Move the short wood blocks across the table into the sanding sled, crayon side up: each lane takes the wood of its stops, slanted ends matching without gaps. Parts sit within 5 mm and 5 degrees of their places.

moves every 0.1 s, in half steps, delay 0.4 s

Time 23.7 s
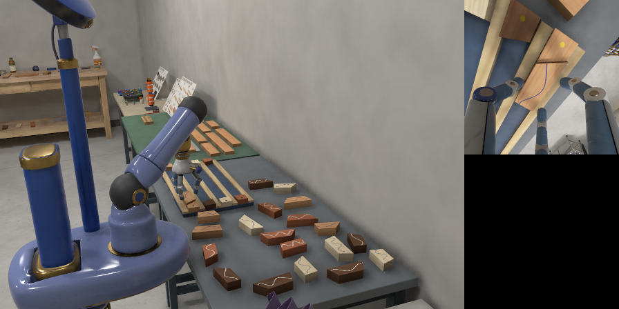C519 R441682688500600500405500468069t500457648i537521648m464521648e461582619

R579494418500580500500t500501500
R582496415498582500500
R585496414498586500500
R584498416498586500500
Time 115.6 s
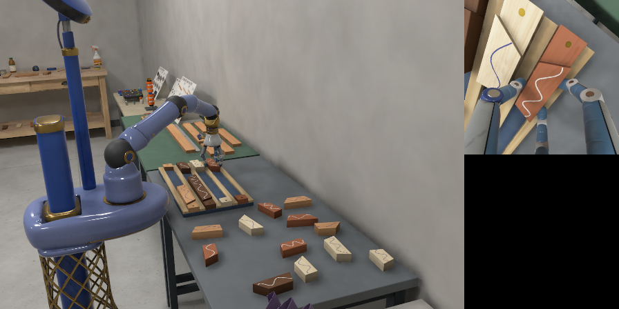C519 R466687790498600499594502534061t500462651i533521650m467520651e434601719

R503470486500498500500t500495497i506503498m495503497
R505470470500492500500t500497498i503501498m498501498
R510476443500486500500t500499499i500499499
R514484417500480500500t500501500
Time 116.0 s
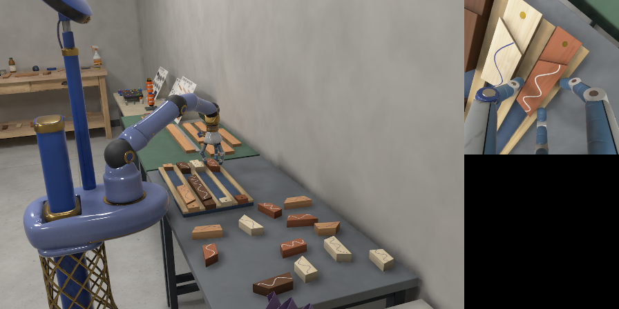C519 R466685790499600499594502534067t500459650i536522649m464521650e434600719

R518488393500474500500m501499500
R517492379500470500500t500501500i499499500
R514496374500470502500
R514498374498470501500
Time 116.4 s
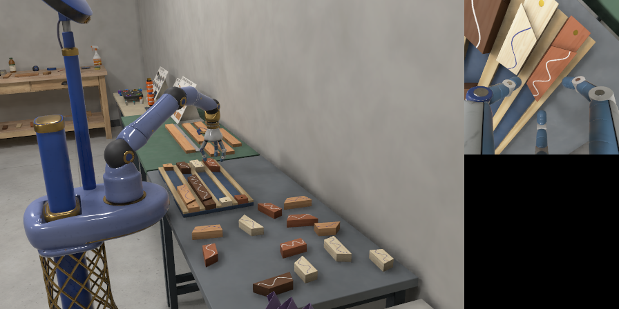C519 R468678781499600500591501541075t500455647i540523647m461523647e435591714

R512498373498470501500e508452417
R510498373498470501500
R508500372498468501500
R506500372498468501500
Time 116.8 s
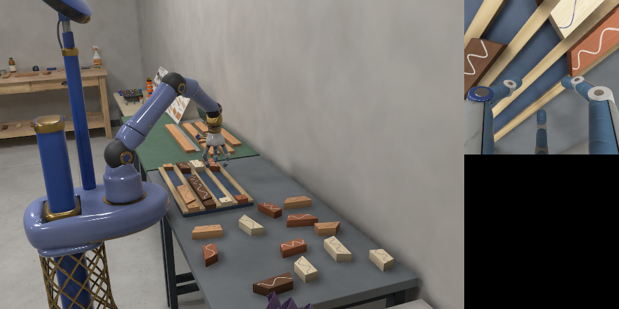C519 R471677759499600501582500557073t500456647i539522647m462522647e437574697

R504500373500470502500
R502502373500470502500
R500504372498470500500
R498504374498470500500
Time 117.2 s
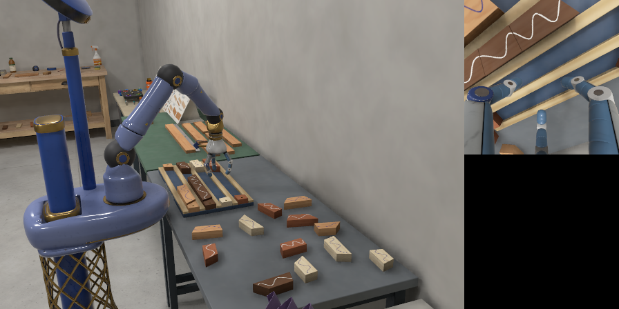C519 R473677732500600500567500574072t500456647i539522647m462522647e437564679

R496504373498470501500
R496506371498470501500
R494506373498470501500
R491506374500470500500
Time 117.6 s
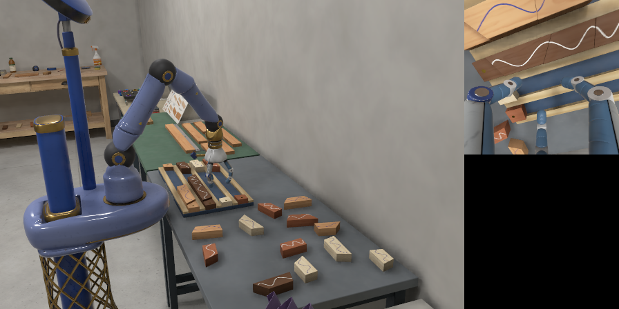C519 R473678701500600501546499589072t500456647i539522647m462522647e433557664

R489506376500468500500
R487506373498468501500
R487504375498470501500
R487504375498470500500
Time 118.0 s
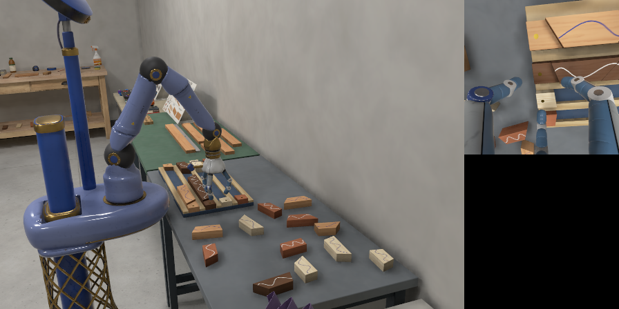C519 R472679677500600500527500596072t500456647i539522647m462522647e427554651

R486504389498474500500e479502450
R487502408498478500500
R492500438498484500500
R494500464498490500500
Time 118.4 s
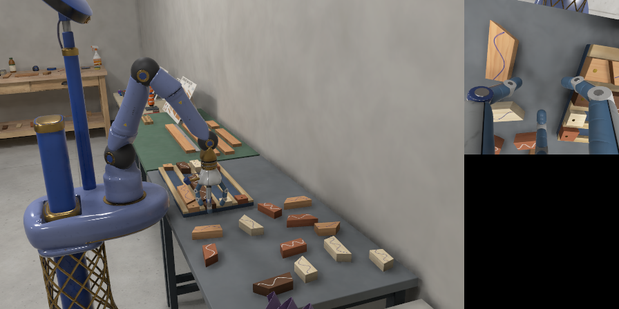C519 R470680647500600501502499600072t500456647i539522647m462522647e422552639

R498500483
hold
hold
hold
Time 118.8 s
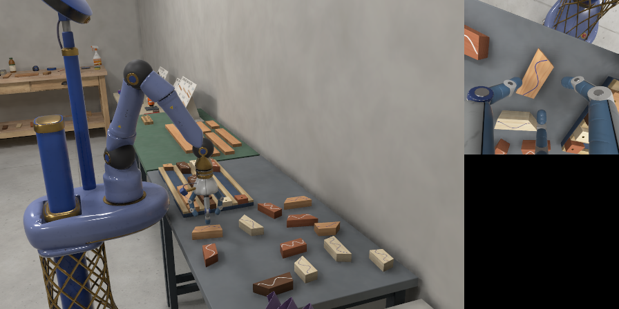C519 R467681630500600501487499599072t500456647i539522647m462522647e418553630

hold
R503520503500500502500
R505542505
R505548503
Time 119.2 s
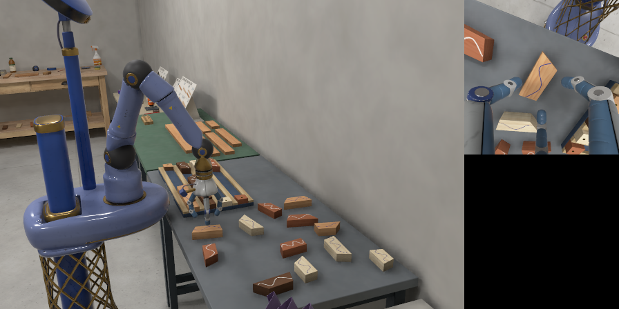C519 R467681629500600500486500599072t500456647i539522647m462522647e418553630

R502540500
R500526500
R500516500
R500508500
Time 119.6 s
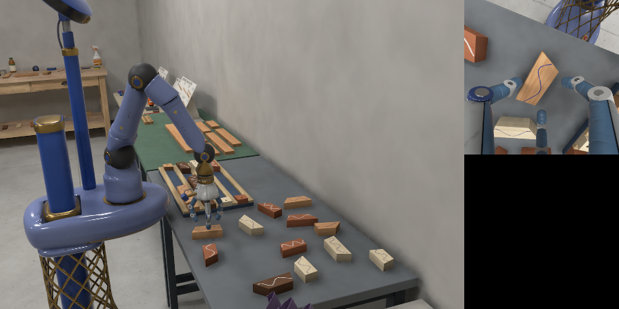C519 R468685629499600500486500599072t500456647i539522647m462522647e422555628

hold
hold
hold
Rt500504501i497499501m503498501
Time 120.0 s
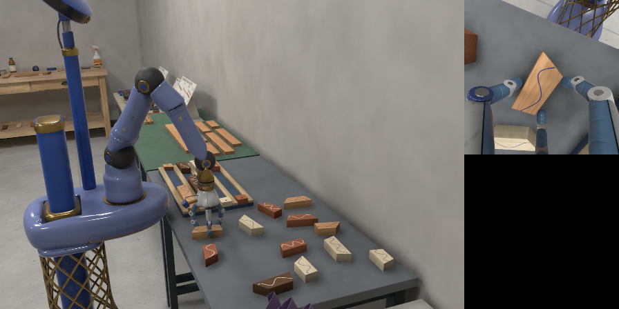C519 R468692629499600500486500599072t500456647i539522647m462522647e428559626

Rt500503501m502499501
Rt500503501m502499501
Rt500503501i498499501m502499501
Rt500503501i498499501m502499501
Rt500503501i498499501m502499501
Rt500504501i498499501m502499501
